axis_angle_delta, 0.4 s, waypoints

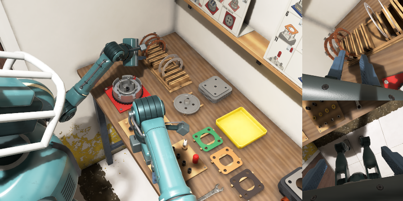R 349 -49 288, 0 0 -100, 0 -100 0, 110. L 517 549 136, 68 46 -58, -22 -62 -76, 30. Base. Camera 214 -482 1047, 21 63 -75, 95 -32 0

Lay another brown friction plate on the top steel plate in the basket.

right position: 0.0 0.0 0.0
left position: 5.2 2.1 0.4; rotation: 0.86 0.45 -0.25 25.7
base: 0.0 0.0 0.0
